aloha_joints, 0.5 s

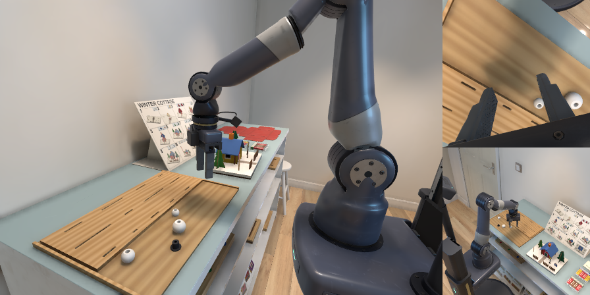R joints 0 20 101 0 59 -43, 432 2 116, 1 0 -100, -69 72 -1, 49. Torso joints 490. Base. Camera 244 523 356, 25 -92 -30, -96 -27 3
[-0.007, 0.349, 1.760, -0.004, 1.025, -0.754, 0.44, 0.490, 0.000, 0.000, 0.000]

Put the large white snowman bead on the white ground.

[-0.270, 0.480, 1.709, 0.002, 0.949, -0.680, 0.44, 0.490, 0.000, 0.000, 0.000]
